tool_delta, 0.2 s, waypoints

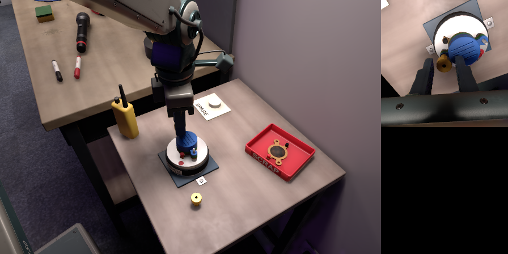R -34 411 401, 0 100 0, 15 0 -99, 30. Base. Camera 511, -2 73 69, 100 2 0

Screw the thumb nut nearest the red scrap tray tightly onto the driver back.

R500500500500500534470
